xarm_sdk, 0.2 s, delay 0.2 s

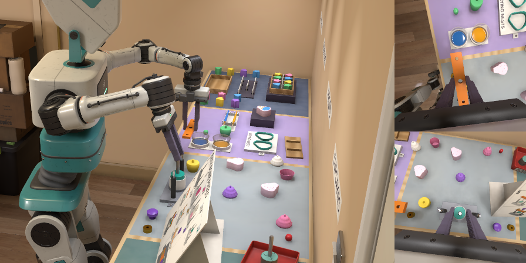R 401 20 150, 35 -7 -93, -18 -98 0, 36. L 441 266 148, 0 0 -100, 98 -18 0, 32. Base. Camera 444 -1747 1049, 1 91 -42, 100 0 4
right.set_servo_cartesian([401.4, 20.1, 150.1, 179.9, -21.0, -10.5])
right.set_gripper_position(238)
left.set_servo_cartesian([440.6, 266.0, 148.3, -180.0, 0.0, 79.5])
left.set_gripper_position(210)
base.move(0.0, 0.0, 0.0)

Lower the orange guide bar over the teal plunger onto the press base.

right.set_servo_cartesian([386.2, -26.7, 186.8, 175.4, -16.5, 6.1])
right.set_gripper_position(304)
left.set_servo_cartesian([417.2, 184.9, 167.4, -180.0, 0.0, 79.5])
left.set_gripper_position(3)
base.move(0.2, 0.1, 0.0)
